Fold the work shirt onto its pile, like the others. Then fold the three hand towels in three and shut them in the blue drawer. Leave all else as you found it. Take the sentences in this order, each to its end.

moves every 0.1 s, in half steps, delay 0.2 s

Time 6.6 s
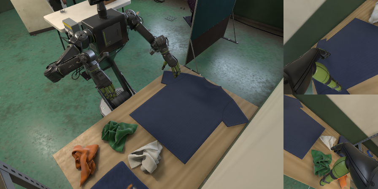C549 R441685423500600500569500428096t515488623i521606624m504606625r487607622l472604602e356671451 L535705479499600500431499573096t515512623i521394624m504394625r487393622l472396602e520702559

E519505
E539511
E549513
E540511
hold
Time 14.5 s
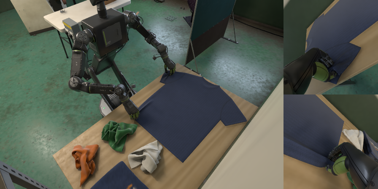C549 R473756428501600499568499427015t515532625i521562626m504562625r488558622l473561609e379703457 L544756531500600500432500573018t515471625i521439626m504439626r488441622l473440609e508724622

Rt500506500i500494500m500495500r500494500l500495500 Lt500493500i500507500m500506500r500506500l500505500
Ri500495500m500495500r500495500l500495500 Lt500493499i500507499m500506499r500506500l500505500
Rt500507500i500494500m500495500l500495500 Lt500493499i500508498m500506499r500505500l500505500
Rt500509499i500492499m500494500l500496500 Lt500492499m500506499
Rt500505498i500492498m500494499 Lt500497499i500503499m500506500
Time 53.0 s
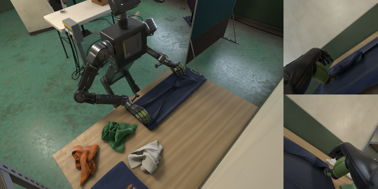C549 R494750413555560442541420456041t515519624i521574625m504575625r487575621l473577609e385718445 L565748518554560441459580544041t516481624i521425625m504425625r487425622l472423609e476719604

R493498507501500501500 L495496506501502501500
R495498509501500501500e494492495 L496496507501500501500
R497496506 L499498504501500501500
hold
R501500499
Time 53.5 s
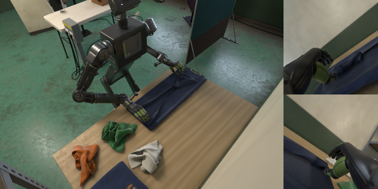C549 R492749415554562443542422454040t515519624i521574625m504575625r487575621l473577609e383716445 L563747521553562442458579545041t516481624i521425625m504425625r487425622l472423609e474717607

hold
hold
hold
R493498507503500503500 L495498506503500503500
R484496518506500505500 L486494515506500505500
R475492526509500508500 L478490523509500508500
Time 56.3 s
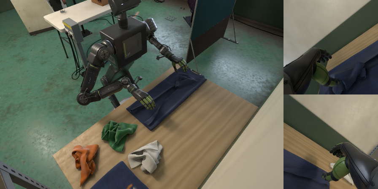C549 R503729427547577458553437443072t515503624i521590625m504591625r487591621l472591609e394719439 L566734511540577451448564557072t515497625i521410625m504409625r487409622l472408608e504713619

R567496510492496488500 L521486416486504495500
R564498511492496488500e553520511 L515486413487504493500
R561498511494496489500 L511486412487504493500
R556498511494496489500 L506486415488504495500
R549498512494496489500 L502488422490504496500
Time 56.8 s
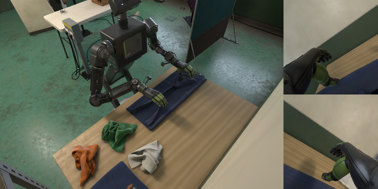C549 R522728430556569455547428449072t515503624i521590625m504591625r487591621l473589609e410728443 L573730488541569441453572551073t515497625i521410625m504409625r487409622l472408608e516729600

R537498510495496490500 L498490438490504496500
R526498508497498494500 L496492455493504496500
R512498505 L496496477
R503498503 L498498493
hold
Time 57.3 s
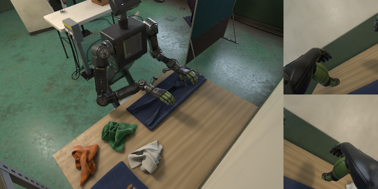C549 R535727433563562453543422454072t515503624i521590625m504591625r487591621l473589609e420731447 L573727469542562434458578547073t515497625i521410625m504409625r487409622l472408608e518736582

hold
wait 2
R497498500 L497498503
R494498500
hold
L499496501
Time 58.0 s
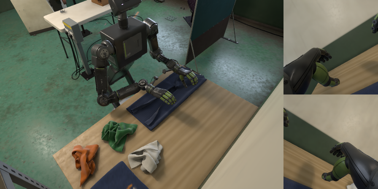C549 R535727433563562453543422454072t515503624i521590625m504591625r487591621l473589609e420731447 L573727468541562433458578546073t515497625i521410625m504409625r487409622l472408608e518736581

R500498500499500499500
hold
B499502499
B494506495
B488513489
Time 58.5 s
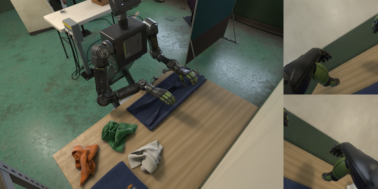C549 R535727433563561453542422455072t515503624i521590625m504591625r487591621l473589609e420731447 L573727468541562433458578546073t515497625i521410625m504409625r487409622l472408608e518736581

B482520483
R499496510500500500500 B476527477
B470533472
B466538467
B462542464
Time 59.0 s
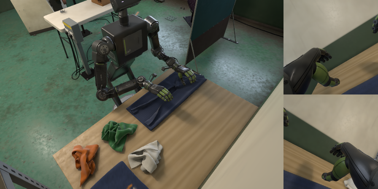C549 R530727441561562450540422452072t515503624i521590625m504591625r487591621l473589609e417731460 L570727474538562431461578549073t515497625i521410625m504409625r487409622l472408608e521736589

B459546461
B457550458
B455552456
B454552456
B454553456
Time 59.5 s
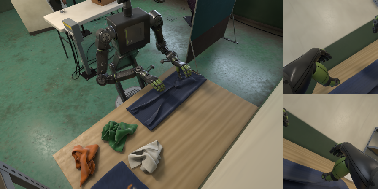C549 R521727464553562442532422447072t515503624i521590625m504591625r487591621l473589609e412731497 L566727491527562426468578554073t515497625i521410625m504409625r487409622l472408608e534736611

B455552456
B457550458
B459546461
B462543464
B466538468
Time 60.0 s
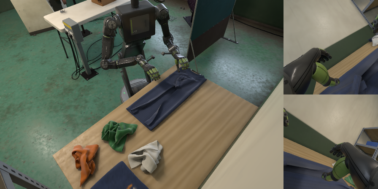C549 R516727492543561434523422442072t515503624i521590625m504591625r487591621l473589609e413731542 L564727511515562423477578558073t515497625i521410625m504409625r487409622l472408608e551736634

B471533472
B476526477
B482520482
B488513489
B494507495
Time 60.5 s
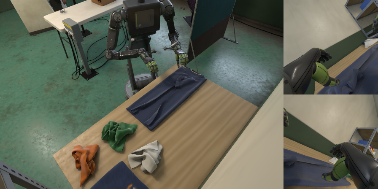C549 R515727510535561429517422440072t515503624i521590625m504591625r487591621l473589609e418731573 L565727524506562422484578560073t515497625i521410625m504409625r487409622l472408608e566736648

R497500495 B498503497
B499505495
B497511491
B496517487
B494522482
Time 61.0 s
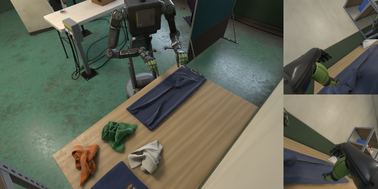C549 R514727512534562429515422440072t515503624i521590625m504591625r487591621l473589609e420731579 L564727525505562422485578561073t515497625i521410625m504409625r487409622l472408608e570736650

B493528478
B492533474
B491537470
B490541466
B490546463
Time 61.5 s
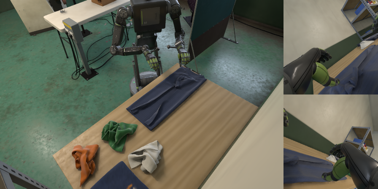C549 R518727518528562426511422439072t515503624i521590625m504591625r487591621l473589609e428731591 L569727526498562422490578562073t515497625i521410625m504409625r487409622l472408608e583736651

B489550460
B488554456
B487557454
B487560452
B487563449
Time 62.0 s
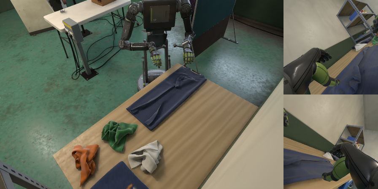C549 R525727527517562423501422438072t515503624i521590625m504591625r487591621l473589609e446731611 L577727528487562423500578563073t515497625i521410625m504409625r487409622l472408608e608736649

B486565447
B486566446
B486568445
B485570444
B485570444
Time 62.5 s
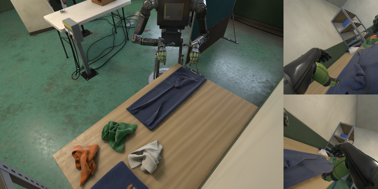C549 R536727537501561421489422439072t515503624i521590625m504591625r487591621l473589609e475731635 L587727527472562427512578561073t515497625i521410625m504409625r487409622l472408608e641736640

B485569444
B485569444
B485569445
B486567446
B486566447
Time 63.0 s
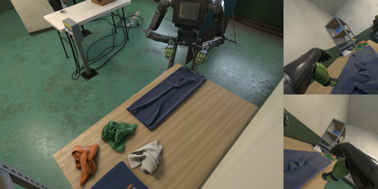C549 R550727545485561423477422442072t515503624i521590625m504591625r487591621l473589609e511731653 L598727525457562434524578558073t515497625i521410625m504409625r487409622l472408608e674736624

B486564448
B487561450
B488558453
B488555456
B488551459
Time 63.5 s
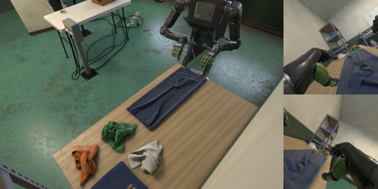C549 R564727549470561427466422448072t515503624i521590625m504591625r487591621l473589609e547731664 L608727521445562444535578552073t515497625i521410625m504409625r487409622l472408608e702736603

B489547461
B490544465
B491539469
B492534472
B493529476
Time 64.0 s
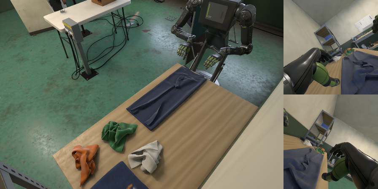C549 R576727551459562432459422454072t515503624i521590625m504591625r487591621l473589609e576731667 L614727516437562453542578546073t515497625i521410625m504409625r487409622l472408608e720736583

B494524480
B495519485
B496514489
B498508493
hold
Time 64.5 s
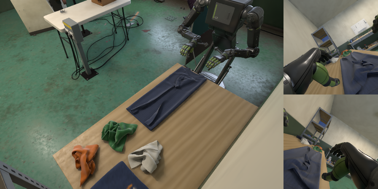C549 R581727551454562436455422457072t515503624i521590625m504591625r487591621l473589609e593731666 L617727513434562458546578543073t515497625i521410625m504409625r487409622l472408608e728736571

hold
hold
hold
hold
R509506505 L507506507
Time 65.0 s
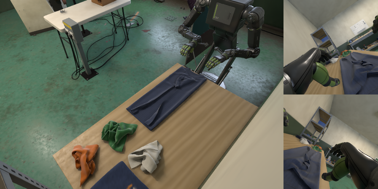C549 R581727551454562436455422457072t515503624i521590625m504591625r487591621l473589609e595731666 L617727513434562458546578542073t515497625i521410625m504409625r487409622l472408608e730736569

R513516512 L510516512
R516528518 L513528518
R520538519 L516538521
R519544518 L516544521
R516548515500502500500 L512548517500500503500
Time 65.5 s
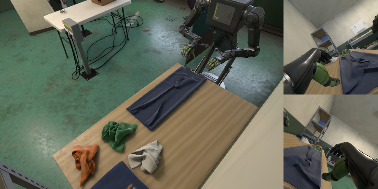C549 R584732553454562436455422457072t515503624i521590625m504591625r487591621l473589609e597732669 L619732516434562458546578542073t515497625i521410625m504409625r487409622l472408608e731737574

R509552508e513504510 L506552508
R503552503 L501554501
R500554500 L500556500
R499556499500500500500 L500556497
R496552496499500501500 L496550496
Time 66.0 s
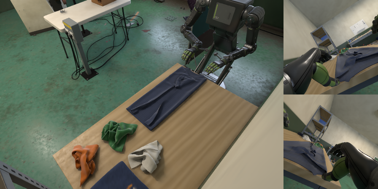C549 R587746556453562437454422458072t515503624i521590625m504591625r487591621l473589609e602734672 L621746519433561458545579542073t515497625i521410625m504409625r487409622l472408608e731737586

R491546492 L491546492499500501500
R484540485499500501500 L484540485
R478534482 L481536479499500501500
R484528485499500501500 L484528482
R493524493 L491524492
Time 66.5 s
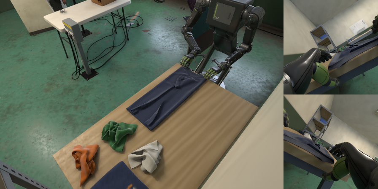C549 R584759553453560436455421458072t515503624i521590625m504591625r487591621l473589609e604735670 L619759516432560458544579542073t515497625i521410625m504409625r487409622l472408608e723739591

R499512499 L499512499
R500502500
hold
hold
hold
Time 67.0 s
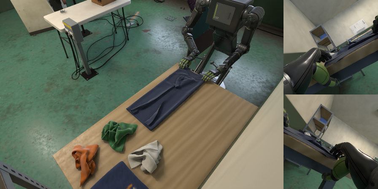C549 R582763552452560436456420459072t515503624i521590625m504591625r487591621l473589609e604735667 L617763515432560458544580541073t515497625i521410625m504409625r487409622l472408608e719739590

hold
hold
R501498499
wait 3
L500500500
R501500501 L500502500
R501502501 L500502500
R501504501 L500502500
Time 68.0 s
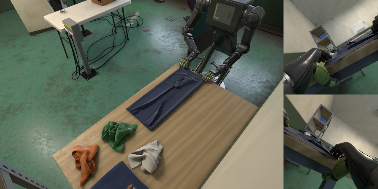C549 R582763551452560436456420459072t515503624i521590625m504591625r487591621l473589609e604735666 L617763514432560458544579542073t515497625i521410625m504409625r487409622l472408608e719739590

R500504500 L500502500
R500502500 L501504501
R500502500
L501502501m500501500
R504502504 L503502503
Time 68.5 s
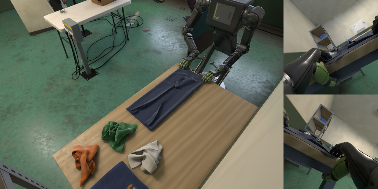C549 R582764551452560436456420459072t515503624i521590625m504591625r487591621l473589609e604735666 L617764514432560458544580542073t515497625i521410625m504409625r487409622l472408608e718739590

R509502508m501499500 L509502508
R513502512 L513502512
R515502514 L515502514m500502500
R515502514m500498500 L515502514
R515500514m500497500 L515502514
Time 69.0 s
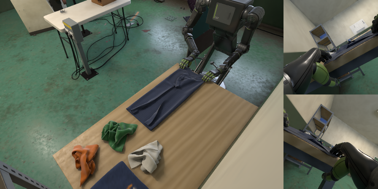C549 R584765553452560436456420459073t515503624i521590625m504592625r487591621l473589609e605735667 L618765516432560458544580541073t515497625i521410625m504409625r487409622l472408608e719739592

R515502514 L515502514m500503499
R515502514m499496500 L513502512
R515502514i500499500 L513502512
R513502512m499495500 L513502512i500501500m500504500
R512502514m500495500r501499500 L515502514
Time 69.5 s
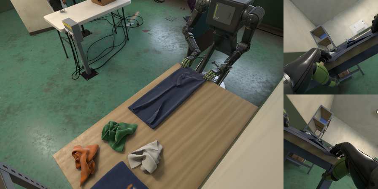C549 R588765556452560436456420459073t515503624i521591625m504592625r487592621l473589609e607736670 L622766519432560457544580541073t515497625i521409625m504408625r487409622l472408608e722738595

R513502515 L515502514
R512502511m500494500 L510502510m500505500
Li500502500
Ri500498501 L501502501m500505500
Rm500494500r500498501 Lm500506500
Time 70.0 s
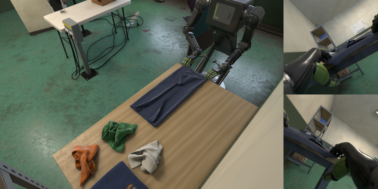C549 R591765560452560435456420459073t515503624i521591625m504592625r488592621l473589609e608736673 L626766523432560457544580541074t515497625i521409625m504408625r487409622l472408608e724737599

hold
Ri500499500
Rm500494500r500499500
hold
Li500502501
R500502500t500505500i500496500m500497500r500496500l499498500 Lt500496500i500507501m500503501r500504500l500505501
R497498503499500501500m500499500l499497500 L501496499496500502500i500506500m500501500l500509501
R493492507494500506500m500500499l499498500 L503488494493500504500t500496500i500503500r500504500
R492492503492500506500t500504500i500496500m500501500r500496500l499501499 L501490493493502507500t500496500i500503500m500499500r500504500l500506500
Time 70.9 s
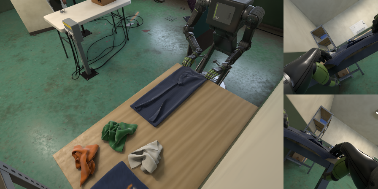C549 R591765560452559435456420459069t515505624i521589626m504591625r488589622l473586610e608736673 L626765523432559457544580541070t515495625i521411626m504409626r487411622l472411609e725737599

R493494499490500507500t500504500m500501500r500496500l499503498 L497494494492502509500t500496500i500504500m500499500r500504500l500506500
R496496496492500509500t500504500i500496500r500496500l499504498 L496496496492500509500t500496500r500505500l500506500e487504499
R496498496492500509500t500504500i500496500r500495500l499508498 L497496497492500509500t500496500i500504500r500505500l500506500
R497496497490500510500t500504500i500496500r500495500 L497496497490500510500t500496500i500505500r500505500l500506500
R497496497490500510500t500504500i500496500r500495500 L497498497490500510500t500496500r500505500l500506500e489502495
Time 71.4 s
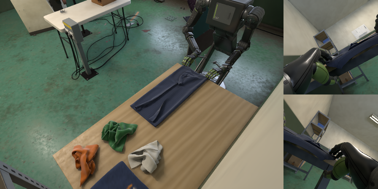C549 R590764560448551431462414465061t515511624i521583626m504592625r488583622l473583611e607736673 L626764521428551453538586535061t515490625i521417626m504409625r487417622l472423609e722737599

R498498496492500509500t500504500i500495500r500495500 L497498497492500509500t500496500i500505500r500505500l500506500
R497496497492500509500t500504500i500495500r500494500 L497498497492500509500t500496500i500505500r500506500l500505500e494504489
R499496499492500509500i500494500r500494500 L497496497492500509500t500496500i500506500r500506500l500505500
R499496499492500509500t499503500i500494500r500494499 L499496499492500509500t500496500i500506500r500506500l500505500e495504487
Rt499503500i500494500r500494499 L499494499t499496500i500506500r500506500l500505500
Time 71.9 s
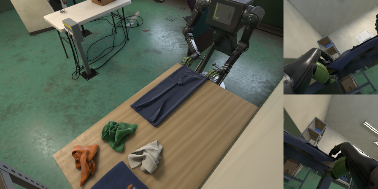C549 R589762559444540428470409472052t516517625i521576626m504592625r488575622l472590609e607736670 L625763520424540450530591527052t516484625i521425626m504409625r487426622l472431609e720738598

R499494499t500503500i500494500r500494500 L499494499t499496500i500506500r500506500l500505500
R499492499t500503500i500494500 L499492499t500496500i500506500r500506500l500505500e505500494
Rt500503500i500493500r500496500 L500494500t500495500i500506500r500506500l501505500
R500494500t500503500i500493500r500495500 L500494500t500495500i500506500r500506500l501505500
R500492500t500504500i500493500r500495500 L500494500t500495500i500507500r500506500l500505500
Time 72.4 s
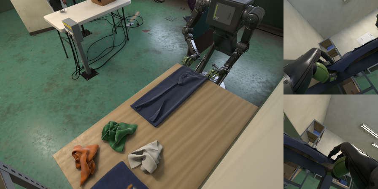C549 R588761559443537426473407475043t515521625i521567626m504592625r488566622l472590609e606736669 L624761520423536448527593525042t515478625i521434626m504409625r487435622l472439609e720739596

R500494500t500504500i500493499r500495500 L500494500t500495500i500507500r500506499l500505500
R500494500t500504500i500493499r500495500 L500494500t500495500i500507500r500506499l500505500
R500494500t500504500i500493500r500495500 L500494500t500495500i500508499r500506500l500505500
R499494499t500504500i500495500r500495500 L500494500t500495500i500508499r500505500l500505500
R499494499t500504500i500494500r500495500 L499494499t500495500i500508499r500505500
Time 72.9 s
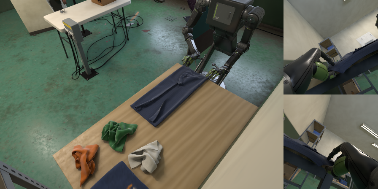C549 R588760559443537426473407475033t515526625i521557625m504592625r488559622l472590609e606736669 L624760520422536448527593525030t515470625i521443626m504409625r487444621l472447609e720738596

R499494499t500504500i500493499r500495500 L499494499t500495500i500507499r500506500
R500494500t500504500i500493499r500495500 L500494500t500494499
R500494500t500504500r500494500 L500494500t500493499
Rt500505500r500495500 Lt500493499i500502499
Rt500505500 Lt500494498i499505498m500501500r500491500l499494501
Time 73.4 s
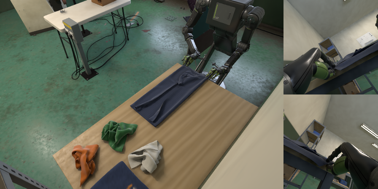C549 R588758558443537426473407475023t515532625i521549625m504592625r488551622l472590609e606736669 L624758520422537448527593525022t515466625i522450626m504409625r487452622l472451609e721738596

Rt500506499 Lt502481493i498512495m500506500r500484500l500484500
Rt500507499 Lt503469486i497518492m500510499r500486500
Rt500507499 Lt504464483i497521490m500510499
Rt500506498i499496499m500499500r499509500 Lr500498500l501497500
Rt502519493i498489496m500494500r500516500 Lt505464483m500504500r500501500l500501500
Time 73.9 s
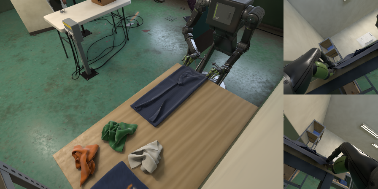C549 R588758559443537426473407475020t515534625i521548625m504592625r488547622l472590609e606736669 L624758520422536448527593525015t515464625i522450625m504416625r487438622l472437609e721738596

Rt503530486i498483492m500490499l501499500 Lm500503500r500502500l500502500
Rt505534483i498480490m500490499 Lr500502500l500502500
Rr500502500 Lt505465482m500502499r500502500l500502500
Rt506531484l500498501 Lt505465482r500502500l500502500
Rr500499500
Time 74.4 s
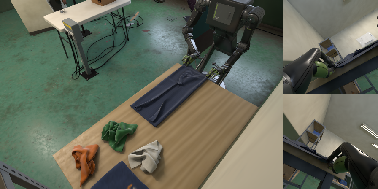C549 R588758558443537426473407475010t513540623i521550625m504581624r488563622l473589609e606736669 L624758520422537448527593525010t515461624i523448626m504422624r487439622l472438609e721738596

Rt507527486m500499500
Rl500501500 Lt509472485m500501500r500501500
Rr500499500 Lt511481490
Rm500499500 Lt509489494i497514492
Rr500499500 Lt508494498i498511494l500501500
